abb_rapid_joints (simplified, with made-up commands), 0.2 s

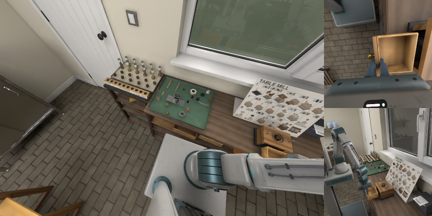R joints 76 40 9 111 -11 30 -146, 230 -445 66, 0 0 -100, 100 -6 0, 11. Torso joints 540. Base. Camera -14 173 755, 47 18 -87, 35 -94 0
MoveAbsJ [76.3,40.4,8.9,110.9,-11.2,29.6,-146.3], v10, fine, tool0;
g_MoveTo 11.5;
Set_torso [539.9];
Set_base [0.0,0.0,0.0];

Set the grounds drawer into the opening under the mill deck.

MoveAbsJ [74.9,41.3,8.9,110.1,-11.4,29.4,-145.3], v80, fine, tool0;
g_MoveTo 0.0;
